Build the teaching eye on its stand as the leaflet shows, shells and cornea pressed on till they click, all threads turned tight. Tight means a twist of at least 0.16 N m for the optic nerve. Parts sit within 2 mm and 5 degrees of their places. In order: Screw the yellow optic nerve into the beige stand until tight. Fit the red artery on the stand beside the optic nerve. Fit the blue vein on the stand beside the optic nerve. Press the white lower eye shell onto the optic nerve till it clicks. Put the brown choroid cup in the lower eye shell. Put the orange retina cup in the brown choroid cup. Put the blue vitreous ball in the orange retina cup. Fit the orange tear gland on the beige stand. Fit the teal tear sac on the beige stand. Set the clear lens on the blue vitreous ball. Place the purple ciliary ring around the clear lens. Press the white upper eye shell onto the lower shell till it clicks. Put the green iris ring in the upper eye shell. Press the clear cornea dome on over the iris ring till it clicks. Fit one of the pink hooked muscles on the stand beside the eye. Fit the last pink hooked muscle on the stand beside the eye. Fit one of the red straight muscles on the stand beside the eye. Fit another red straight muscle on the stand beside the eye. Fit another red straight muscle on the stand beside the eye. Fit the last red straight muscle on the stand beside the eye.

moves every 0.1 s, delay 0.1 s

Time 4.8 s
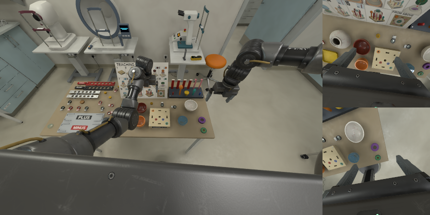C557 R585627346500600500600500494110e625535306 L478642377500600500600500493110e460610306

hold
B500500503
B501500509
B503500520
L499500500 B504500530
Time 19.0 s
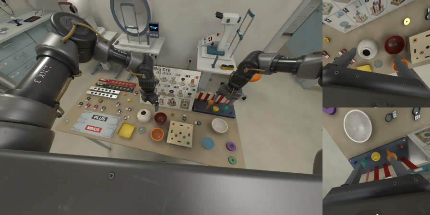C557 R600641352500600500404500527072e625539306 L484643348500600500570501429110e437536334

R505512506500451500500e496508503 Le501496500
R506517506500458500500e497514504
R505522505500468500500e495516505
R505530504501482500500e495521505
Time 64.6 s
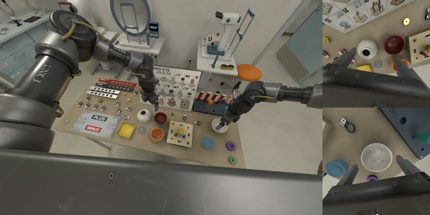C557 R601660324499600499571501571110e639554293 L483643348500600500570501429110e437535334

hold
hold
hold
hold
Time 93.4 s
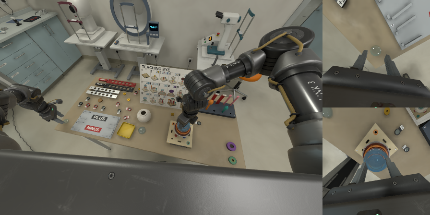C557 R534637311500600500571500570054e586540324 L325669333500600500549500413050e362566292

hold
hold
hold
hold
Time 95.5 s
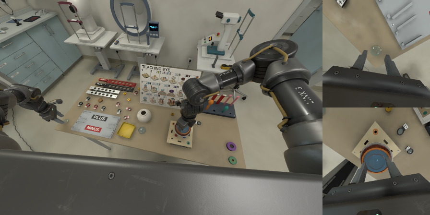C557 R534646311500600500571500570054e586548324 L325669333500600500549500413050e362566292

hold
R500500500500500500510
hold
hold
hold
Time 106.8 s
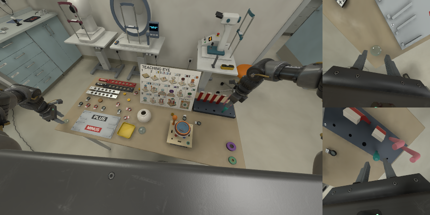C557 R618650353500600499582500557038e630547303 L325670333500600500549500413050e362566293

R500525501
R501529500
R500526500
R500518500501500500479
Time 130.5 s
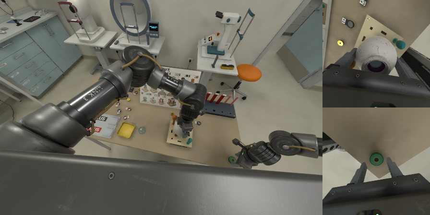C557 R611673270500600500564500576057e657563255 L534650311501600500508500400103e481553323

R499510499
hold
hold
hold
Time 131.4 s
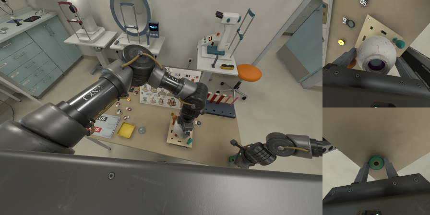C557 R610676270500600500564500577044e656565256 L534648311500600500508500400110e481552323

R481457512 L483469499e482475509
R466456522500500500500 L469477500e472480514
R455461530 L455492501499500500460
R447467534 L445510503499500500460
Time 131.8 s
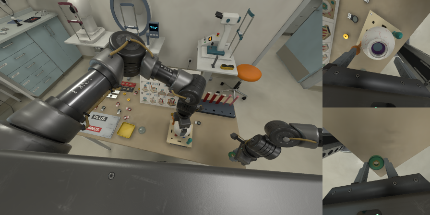C557 R602661276499600500565500576044e656561262 L526638311500600501508501400110e475544327

R445470535 L441521506499500500461
R445470533 L440529507e449517513
R445469531e440472574 L442531507500500500500
R446467529e439465564 L442532507
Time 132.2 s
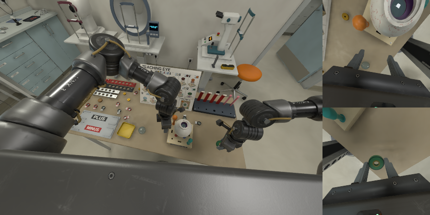C557 R582649288500600500565500576044e640558290 L504646312500600500508500400067e457548332

R445467528e438463554 L442531507
R444468528e440466542 L440531508
R442470528e437458536 L443530508
R442475528e436462528 L450527506
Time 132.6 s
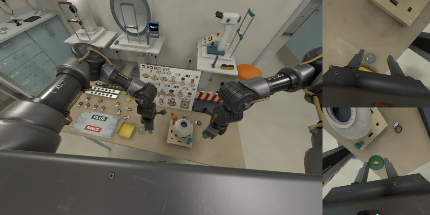C557 R561637299500600500565500576044e616544312 L482658315500600500508500400067e437555334

R441479527e438470522 L460523505
R446491522e447490516 L474519502
R455498518e457498512 L487513502
R472507511 L496508501
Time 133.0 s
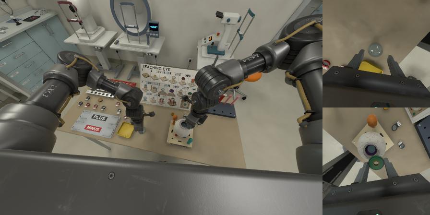C557 R540630309501600500565500576044e594533321 L469667317500600500508500400067e421561331

R488510506
R498508502
hold
hold
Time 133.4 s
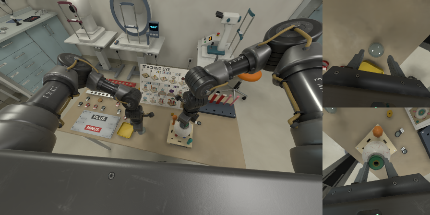C557 R534633311500600500564500576044e586536323 L467668317500600500508500400067e419563331

hold
hold
R500501500
R500502500
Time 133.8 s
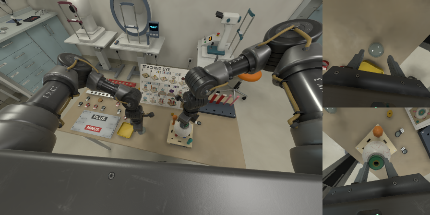C557 R534633311500600500564500576044e586536323 L468668317500600500508500400067e420563331

R500504500
R500505500
R500505499
R500504499
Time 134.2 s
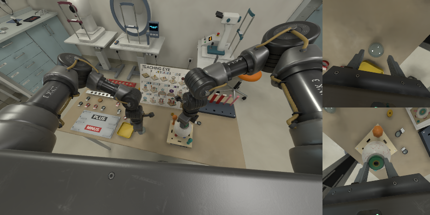C557 R534635311500600500565500576044e586537324 L468668317500600500508500400067e420563331

R500503500
hold
hold
R500500500
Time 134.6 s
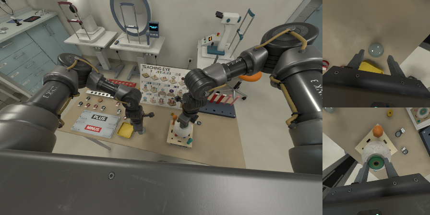C557 R534635311500600500565500576044e586538324 L468668317500600500508500400067e420563331

hold
hold
hold
hold
hold
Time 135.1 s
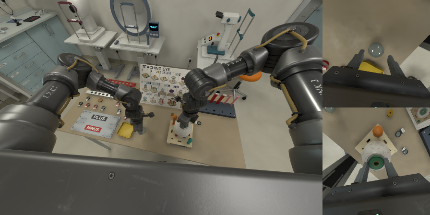C557 R534635311500600500564500576044e586538324 L468668317500600500508500400067e420563331

hold
R500499499499500498500
R500498499498500496500
R500499500496500494500
R500501500496500495500
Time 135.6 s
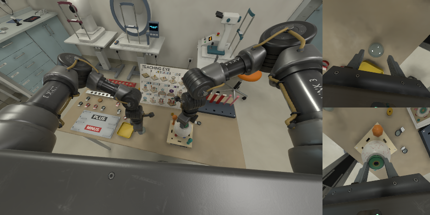C557 R534635311503600498564499576044e584537324 L468668317500600500508500400067e420563331

R500503500
R500504499
hold
hold
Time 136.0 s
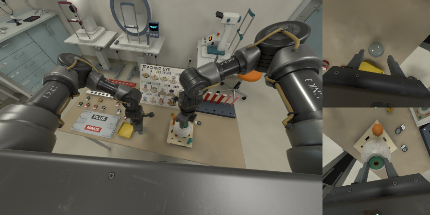C557 R534635311507600495565500576044e581537324 L468668317500600500508500400067e420563331

hold
hold
L500505500
L500511500
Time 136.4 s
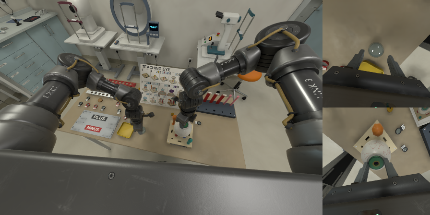C557 R534635311506600495565500576044e582537324 L468668317500600500508500400067e420563331

L500519500
L500522501
L500520500
R501502500500500499510 L500513500500500500474
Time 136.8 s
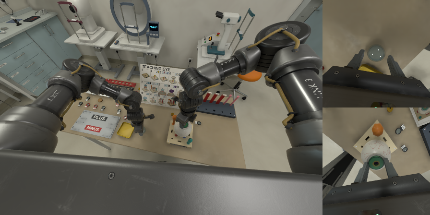C557 R534635311506600495565500576044e581537324 L468675317500600500508500400067e420568330

L500507500
hold
hold
hold
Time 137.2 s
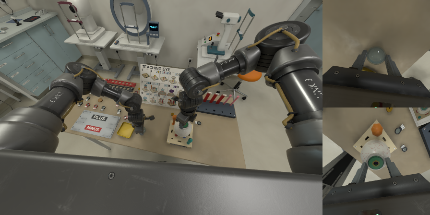C557 R534635311507600495565499576053e581537324 L468678317500600500508500400053e420571329

hold
R500500499 L500498500
R500494499 L500492500
R501486500 L502482500
R508482504 L511468498e510476507
R519483510 L522456497e519467510
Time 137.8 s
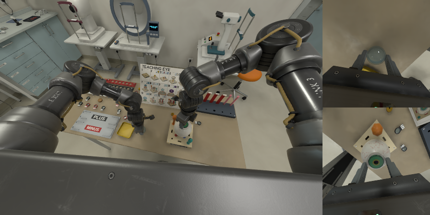C557 R534633311507600495565499576054e582535324 L468675317500600500508500400052e420568329

R536490518 L535452495e534466510
R551495526500498501472 L546453495e541467509
R559500531500495501500 L552457494e549469506
R561501533501490501500 L553459495e551471502
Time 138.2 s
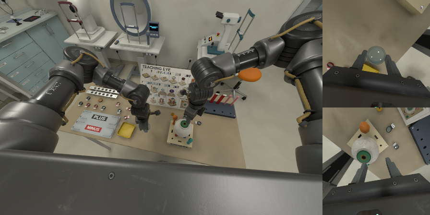C557 R546629317507600495564499577054e595531321 L480658316500600500508500400052e431556333

R561502533501482501500 L552459495e550469500
R560501533501476501500 L552458495
R559501533501471501500 L553459495
R560501533501469501500e533496478 L555462494
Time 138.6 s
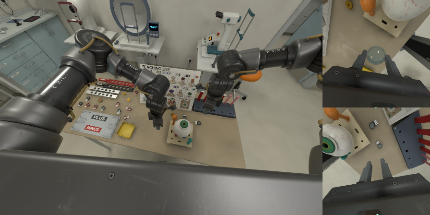C557 R568629330506600497547500588026e613530312 L499642314500600500508500400052e449544333

R560502533501468502500e527496480 L559470494
R560501533501468502500e524501482 L560478493
R560501533501468502500e522508484 L555491493
R560500533501468501500e516510489 L545500494
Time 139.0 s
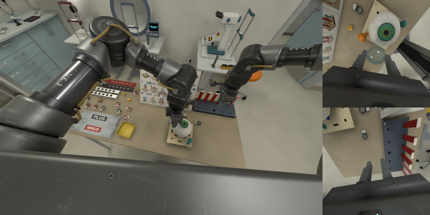C557 R591630342504600499508500600026e625529305 L521630312499600500508500400052e468536329

R560501533500468501500e509510494 L527509496
R558500533500469501500e503514500 L511510499
R558501533500472501500e496516506 L501508501
R556502532500477501500e486518514
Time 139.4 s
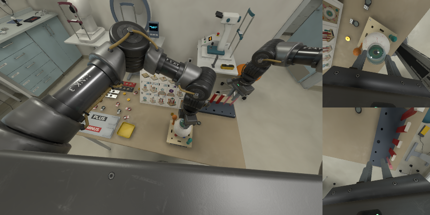C557 R614630355501600500467500594026e629534302 L533632311499600500508500400052e479538324

R552506528500484500500e478521520
R542509523500491500500e471527522
R526512515500496499500
R512511508500498499500
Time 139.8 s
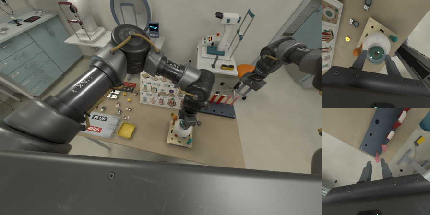C557 R634633366499600500446500584026e622543308 L533634311500600500508500400052e480540324

R502506504
hold
hold
hold
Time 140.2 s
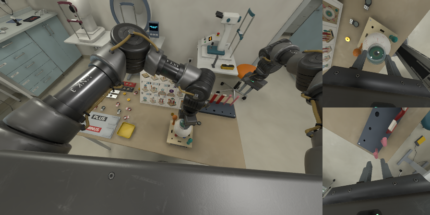C557 R638635368500600500445500583026e618546311 L533633311500600500508500400052e480539324

hold
hold
hold
L500502499
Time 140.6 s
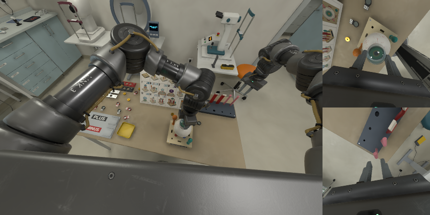C557 R637635368500600500445500583026e617546311 L533633311500600500508500400052e479539324

L500504499
L500506499
L500505500
L500503500
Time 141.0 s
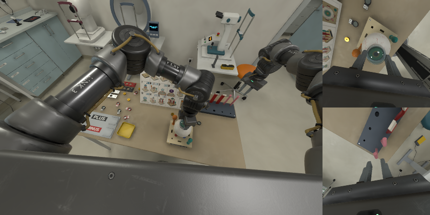C557 R637635368500600500445500584026e617546312 L533634311500600500508500400052e480540324

hold
hold
hold
L500503500
L500503501
R500500500
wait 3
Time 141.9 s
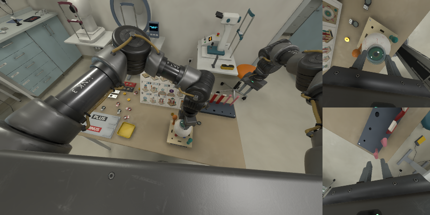C557 R637635368500600500445500584026e618546312 L534634311500600500508500400052e480540324

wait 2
L500502500
hold
L499502501
L499502502
L500502501
L501502501
hold
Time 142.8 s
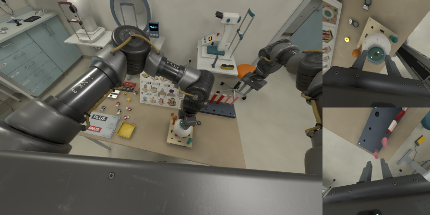C557 R637635368500600500445500584026e618546312 L533634311500600500508500400052e480540325

hold
L501501499
L501502499
hold
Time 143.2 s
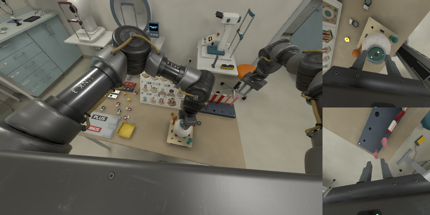C557 R637635368500600500445500584026e618546312 L534634311500600500508500400052e480540324

L499502498
L498501498
hold
L498502500
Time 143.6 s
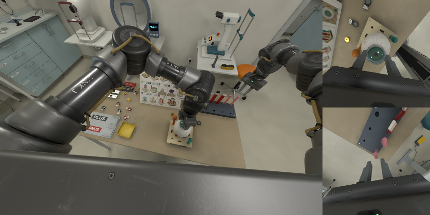C557 R637635368500600500445500584026e618546311 L533634310500600500508500400052e480540324

L497502501
hold
L497502502
L498502502
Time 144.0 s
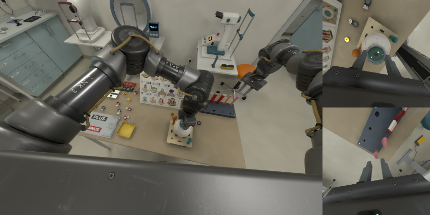C557 R637635368500600500445500584026e618546312 L533634311500600500508500400052e479540325

L499502503
L499502504
hold
hold
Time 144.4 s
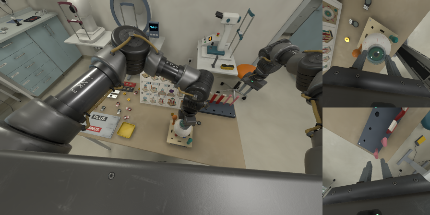C557 R637635368500600500445500584026e618546312 L533634311500600500508500400052e479540325

L499501502
L499501501
hold
L499502501500500500500
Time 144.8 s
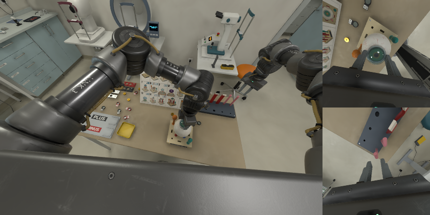C557 R637635368500600500445500584026e618546312 L534635311500600499508499400052e479541325

L500502501499500500500
L500503500
hold
L499502500499500500500
hold
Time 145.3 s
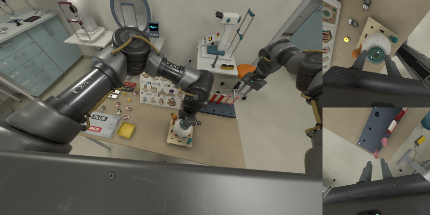C557 R637635368500600500445500584026e618546312 L534635311500600499508499400052e480541324

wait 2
L500502500
hold
L499502499
L498502499
L498502500
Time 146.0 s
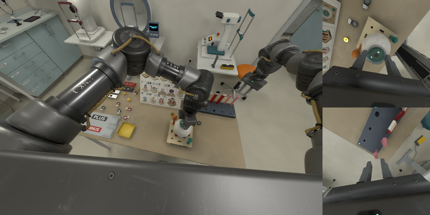C557 R637635368500600500445500584026e618546312 L534635311500600498508498400052e480541324

L499502501
hold
L499502502
hold
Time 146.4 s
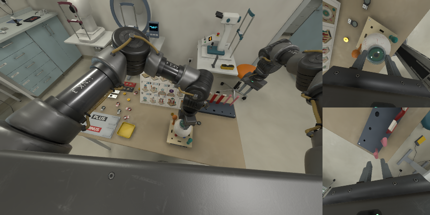C557 R637635368500600500445500584026e618546312 L534635311500600498508498400052e479541325

L500502501
L501502501
hold
L501502500
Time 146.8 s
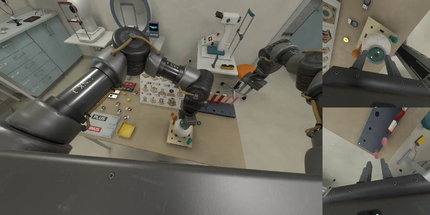C557 R637635368500600500445500584026e618546312 L534635311500600498508498400052e480541325

L500502499
hold
L500501499
L499502498
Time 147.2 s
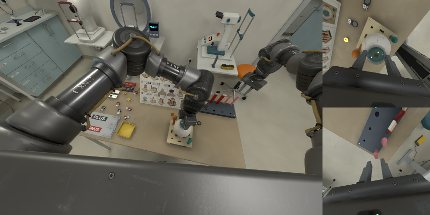C557 R637635368500600500445500584026e618546311 L534635311500600498508498400052e480541324

L498502498
hold
L498501499
L497502500
hold
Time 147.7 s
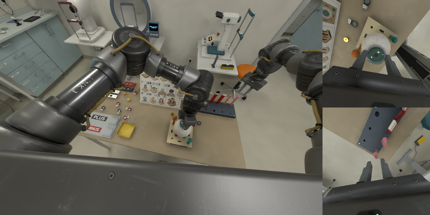C557 R637635368500600500445500584026e617546311 L533635311500600498508498400052e479541324

L497502501
L496502502
L497502502
L497502503
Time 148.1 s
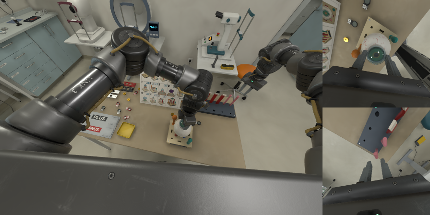C557 R637635368500600500445500584026e617546312 L533635311500600498508498400052e478541325

hold
L497502504
L498502504
L499502505
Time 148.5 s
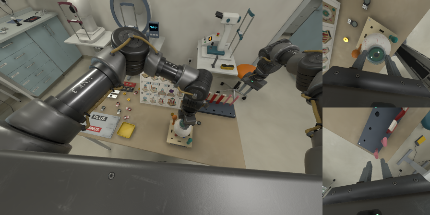C557 R637635368500600500445500584026e617546312 L533635311500600497508497400052e478541325

L499503504
L500503504
L500502504
L500502503
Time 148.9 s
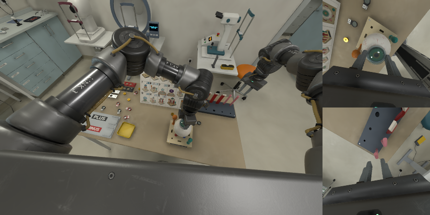C557 R637635368500600500445500584026e618546312 L534635312500600497508497400052e479541325

L500502502
L500502501
L500502500
hold
hold
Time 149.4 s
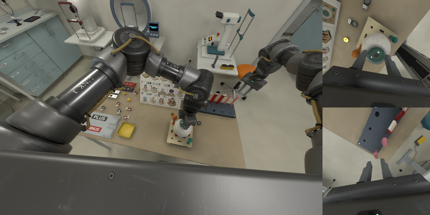C557 R637635368500600500445500584026e618546312 L534635311500600498508498400052e480541325

L500502500
L501502499
hold
L500502498
L500502497
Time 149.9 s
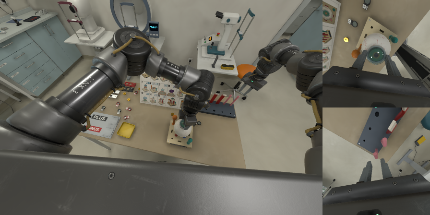C557 R637635368500600500445500584026e618546311 L534635311500600498508498400052e480541324

hold
L499502497
L498502496
hold
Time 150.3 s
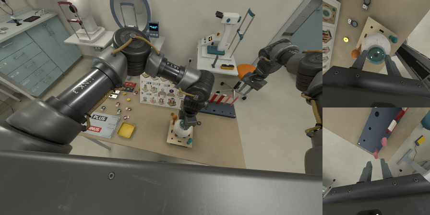C557 R637635368500600500445500584026e618546311 L534635310500600499508499400052e480541324

L498501495
L497502495
L496502495
L499499499500500500500
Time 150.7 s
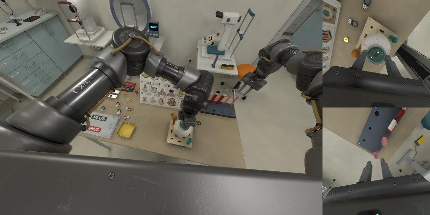C557 R637635368500600500445500584026e617546311 L533635310500600499508499400052e479541324

hold
hold
hold
hold
